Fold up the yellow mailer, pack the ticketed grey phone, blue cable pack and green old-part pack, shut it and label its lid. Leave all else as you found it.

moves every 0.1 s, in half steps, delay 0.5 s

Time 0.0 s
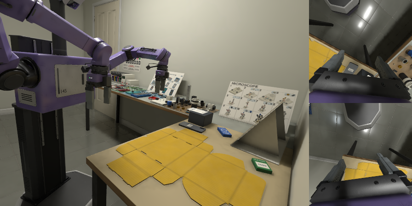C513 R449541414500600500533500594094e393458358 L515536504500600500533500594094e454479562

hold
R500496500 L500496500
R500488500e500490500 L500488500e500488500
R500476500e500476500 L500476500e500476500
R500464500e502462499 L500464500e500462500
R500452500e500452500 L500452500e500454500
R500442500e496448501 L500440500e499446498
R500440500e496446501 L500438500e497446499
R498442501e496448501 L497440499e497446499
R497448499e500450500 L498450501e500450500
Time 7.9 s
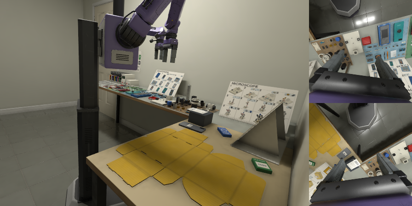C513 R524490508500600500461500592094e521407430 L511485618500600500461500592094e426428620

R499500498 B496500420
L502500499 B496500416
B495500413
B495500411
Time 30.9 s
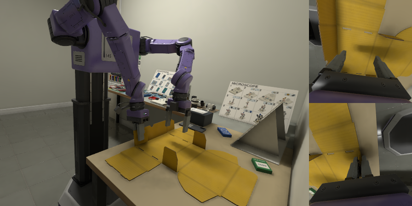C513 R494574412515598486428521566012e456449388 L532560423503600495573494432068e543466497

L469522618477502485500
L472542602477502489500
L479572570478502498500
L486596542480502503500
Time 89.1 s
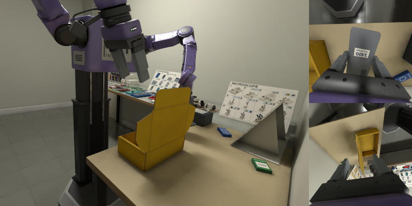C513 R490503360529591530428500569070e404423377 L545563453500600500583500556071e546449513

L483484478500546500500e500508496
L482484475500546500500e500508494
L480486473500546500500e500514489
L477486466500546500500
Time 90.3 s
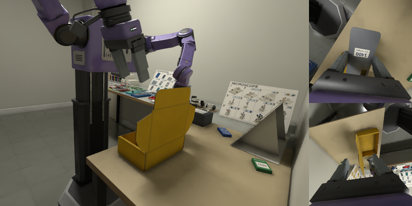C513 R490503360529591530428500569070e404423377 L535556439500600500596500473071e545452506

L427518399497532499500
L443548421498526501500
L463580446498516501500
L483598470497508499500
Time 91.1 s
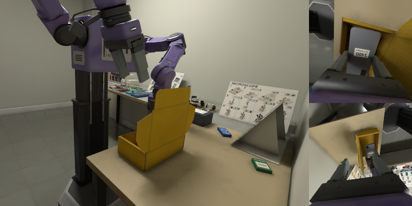C513 R490503360529591530428500569070e404423377 L510559405500600501575501434071e527466478

hold
hold
L501500502
hold
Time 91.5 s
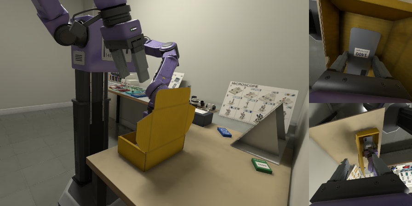C513 R490503360529591530428500569070e404423377 L508575400500600500572500431071e520479473

L501500502500500500515
hold
L500500500
hold
L500496500
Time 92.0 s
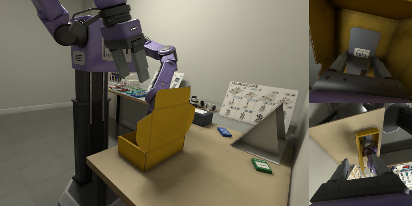C513 R490503359529591530428500569070e404423377 L508579401500600500572500431071e519482473

L499476503
L500450504
L500414506
L503390514e540422521
Re503498501 L515390529500496500500
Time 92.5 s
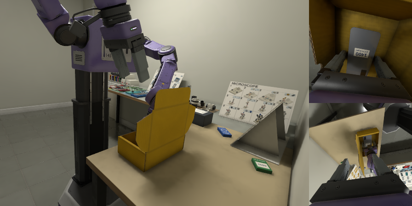C513 R490503360529591530428500569070e404423377 L508579401500600500572500431086e519482473

L532410546499492503500
L556446571497486503500
L576476589495482504500e576456591
L587494602493478505500
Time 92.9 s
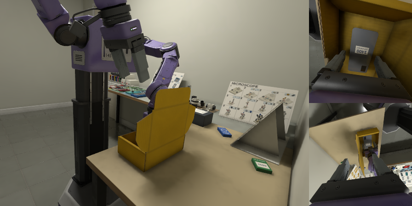C513 R490503359529591530428500569070e404423377 L508572401500600499572500431086e522476474

L590500605493476505500
L590500605493476505500e559476613
L589500603493476505500e550486614
L594500598493476505500e543494616
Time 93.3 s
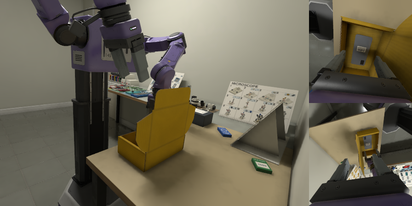C513 R490503359529591530428500569070e404423377 L513556408500600498575499434086e531462481

L600500591493476505500e533498613
L611500581492476503500e524506600
L617502568492474503487e517512592
L625502554492474503500e511520577
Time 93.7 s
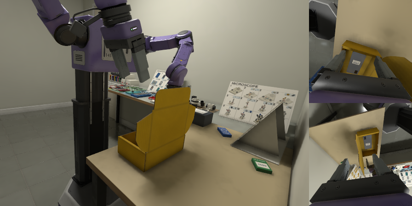C513 R490503360529591530428500569070e404423377 L528555426498600493583498445086e543457500

L627502545493474505500
L632500539491476505500
L633500536491474503500
L633500536491474503500
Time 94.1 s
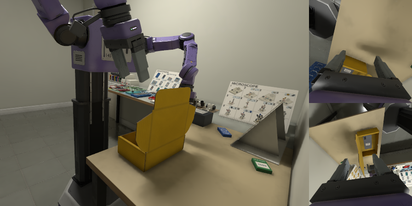C513 R490503360529591530428500569070e404423378 L545555442497599488591498458086e550456520

L633502536492474503500
L631510537492476503500e503542501
L628522536492478501500
L614546532494484500500
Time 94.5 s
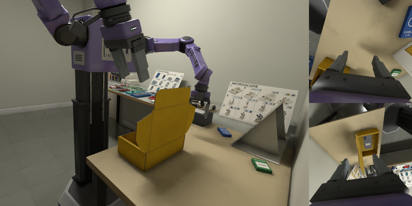C513 R490503360529591530428500569070e404423378 L567555450497598482596498472073e551460531

L597566526
L568566517499496498500
R500500500502500499500 L545552511499498498500
L521528505
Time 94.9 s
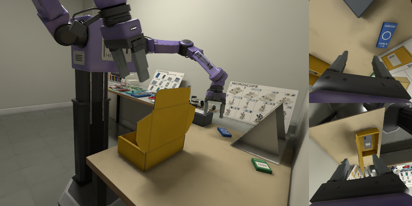C513 R490503360529591530428500569070e404423378 L590555457497597477599500487073e552465534

R498500501
hold
L499500498
hold
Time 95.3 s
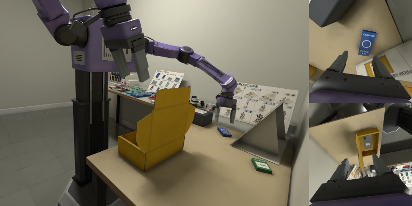C513 R490503360529591530428500569070e404423378 L607565462498597474600501494073e551476526

L502502499
L500512500
L499526503
L497542503
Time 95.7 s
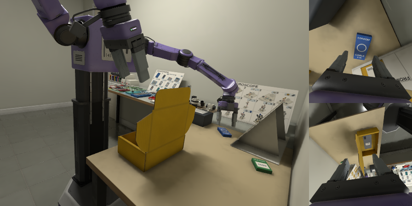C513 R490503360529591531428500569070e404423377 L610568463499597474600500495073e550480524

L499550503
L500546500
L500536500
hold
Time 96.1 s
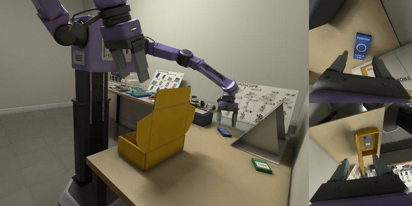C513 R490503360529591531428500569070e404423377 L610569463499597474600500495073e550480523

L499508503
hold
L501500502
hold
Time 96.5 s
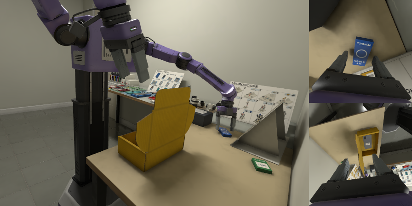C513 R490503360529591531428500569070e404423377 L610576463499597474600500495073e548486520

L499500498500500500460
L499500498500500500460
L500500500500500500460
L500498500500500500490
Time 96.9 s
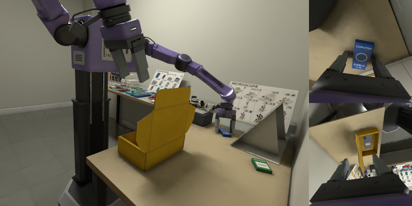C513 R490503360529591531428500569070e404423377 L610579464499597474600500495073e548488518

L500496500500500500490
L500482500500500500490
L497464499
L490442491
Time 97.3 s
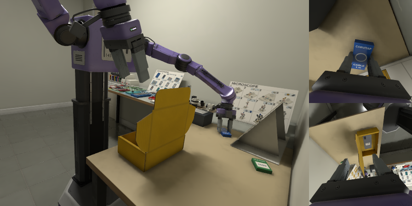C513 R490503360529591531428500569070e404423377 L610579463499597474600500495043e548488518

L481428484
L480434480e513454529
L483452483
L490476491
